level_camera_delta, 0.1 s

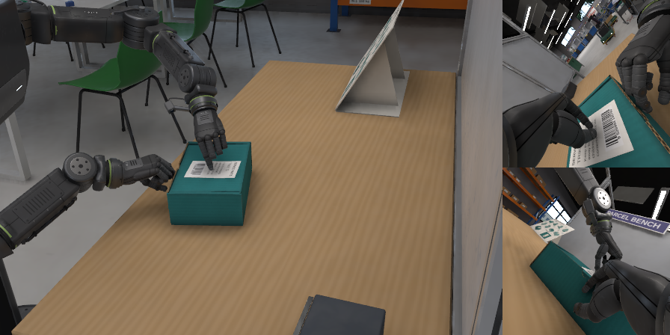R -211 615 1067, 56 78 27, 75 -62 24, 10, tips 12 23 105, 13 55 105, 5 37 62, -8 34 56, -18 33 50. L -112 571 1067, 18 96 -20, -10 21 97, 0, tips 15 -33 104, 14 -47 106, 5 -36 63, -8 -34 55, -18 -33 50. Base. Camera 664, -2 48 88, 100 4 0

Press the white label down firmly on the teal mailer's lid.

R500500500500500500499t500500500i500500500m500500500r500500499l500500500 L478506503501501501506t505511503i500500500m500500500r500500500l500500500 B500500500
